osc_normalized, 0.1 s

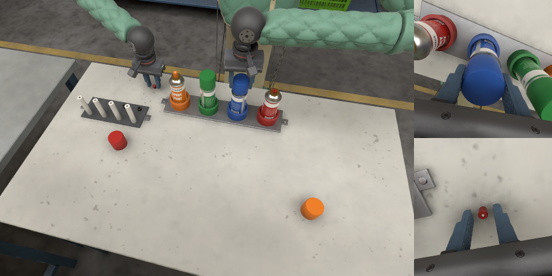R 483 -410 20, 0 0 -100, -15 -99 0, 30. L 594 -72 158, 0 0 -100, 0 -100 0, 51. Base. Camera 1180 -114 764, -52 -7 -85, -9 100 -3

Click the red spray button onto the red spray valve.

[0.000, 0.001, -0.005, 0.000, 0.000, 0.000, 0.45, -0.006, 0.000, -0.026, 0.000, 0.000, 0.000, 0.29, 0.000, 0.000, 0.000]
